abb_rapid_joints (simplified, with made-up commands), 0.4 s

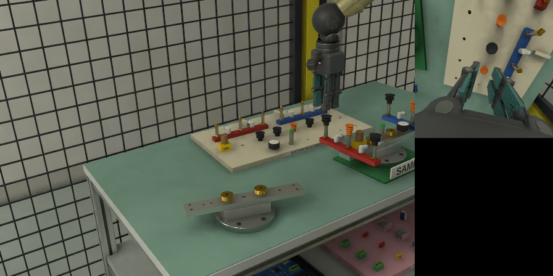R joints 125 39 30 99 -63 -53 -24, 763 -322 80, 0 0 -100, 87 -49 0, 29. Torso joints 643. Base. Camera 299 936 570, 53 -75 -41, -83 -55 -7
MoveAbsJ [125.1,38.8,29.7,99.2,-63.3,-53.5,-23.7], v10, fine, tool0;
g_MoveTo 28.7;
Set_torso [643.5];
Set_base [0.0,0.0,0.0];

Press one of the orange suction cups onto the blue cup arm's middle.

MoveAbsJ [122.1,38.1,29.1,98.7,-64.8,-50.5,-22.9], v150, fine, tool0;
